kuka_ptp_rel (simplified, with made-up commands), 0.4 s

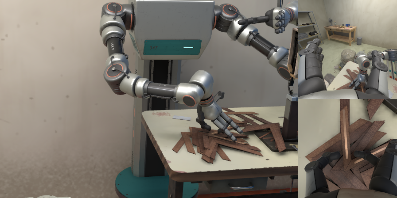R joints 60 7 -61 63 -104 87 -171, 560 68 21, -19 38 -90, 80 59 8, 31, tips 0 -26 129, 23 101 130, 0 23 130, -23 102 130. L joints 53 38 -15 100 -86 59 -120, 619 170 452, 53 -84 -7, -84 -52 -12, 126, tips 0 76 145, 23 -74 147, 0 -74 147, -23 -74 147. Torso joints 607. Camera 2204 -585 772, -92 22 -34, 21 98 5

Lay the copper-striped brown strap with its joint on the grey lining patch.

R: PTP_REL {A1 -0.58, A2 -0.19, A3 -0.37, A4 -0.85, A5 -0.28, A6 -0.87, A7 -0.77}
R: GRIP(29.2)
R: SET_thumb({thumb_x 0.0, thumb_y -0.9, thumb_z 0.2})
R: SET_index({index_x 0.0, index_y -1.0, index_z 0.1})
R: SET_middle({middle_x 0.0, middle_y -1.9, middle_z -0.4})
R: SET_ring({ring_x 0.0, ring_y -0.1, ring_z 0.3})
L: PTP_REL {A1 -0.02, A2 0.00, A3 0.02, A4 -0.04, A5 0.03, A6 0.00, A7 -0.05}
